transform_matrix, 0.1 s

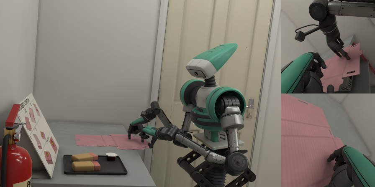R 440 -108 20, -1 -1 -100, 72 -69 0, 52, tips 15 -3 124, 16 84 127, 6 43 74, -10 40 66, -21 39 60. L 420 46 46, 26 -52 -81, -36 73 -58, 28, tips 16 -17 107, 16 -77 107, 6 -44 75, -10 -40 66, -21 -39 60. Base. Camera 871 1698 498, -23 -97 -11, -97 22 10
right matrix: 0.691 0.723 -0.013 0.440 0.723 -0.691 -0.007 -0.108 -0.014 -0.004 -1.000 0.020; gripper: 0.052; thumb: 0.015 -0.003 0.124; index: 0.016 0.084 0.127; middle: 0.006 0.043 0.074; ring: -0.010 0.040 0.066; little: -0.021 0.039 0.060
left matrix: -0.895 -0.361 0.262 0.420 -0.445 0.730 -0.518 0.046 -0.004 -0.581 -0.814 0.046; gripper: 0.028; thumb: 0.016 -0.017 0.107; index: 0.016 -0.077 0.107; middle: 0.006 -0.044 0.075; ring: -0.010 -0.040 0.066; little: -0.021 -0.039 0.060
base: 0.000 0.000 0.000

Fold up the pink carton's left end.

right matrix: 0.618 0.786 -0.015 0.446 0.786 -0.618 -0.006 -0.114 -0.014 -0.009 -1.000 0.023; gripper: 0.059; thumb: 0.015 -0.004 0.124; index: 0.015 0.096 0.126; middle: 0.006 0.043 0.073; little: -0.021 0.039 0.059
left matrix: -0.895 -0.360 0.262 0.420 -0.445 0.730 -0.518 0.045 -0.004 -0.580 -0.815 0.046
